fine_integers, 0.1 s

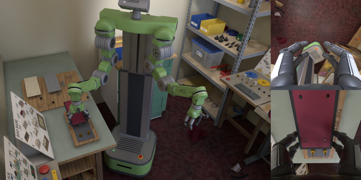R 465 -253 901, 0 -1 -100, -65 76 -1, 94, tips 18 -56 148, 18 54 147, -18 54 147, -18 -56 147. L 326 472 944, 0 0 -100, 85 -52 0, 40, tips 18 28 147, 18 -28 146, -18 -28 146, -18 28 146. Base. Camera 1493 362 2031, -78 -18 -60, -26 97 4
46545,-25349,90093,10857,-29400,133,9390,1834,-5602,14762,1842,5387,14711,-1843,5393,14699,-1842,-5584,14683,32565,47192,94429,27408,15328,44,3951,1842,2760,14693,1842,-2791,14614,-1842,-2791,14614,-1842,2795,14613,0,0,0

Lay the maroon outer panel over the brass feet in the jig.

47595,-23106,89738,10884,-29443,72,7891,1837,-3513,14778,1842,2041,14490,-1842,2033,14471,-1842,-1811,14381,32568,47186,94455,27401,15324,47,3973,1842,2759,14697,1842,-2824,14621,-1842,-2824,14621,-1842,2827,14620,1,1,3
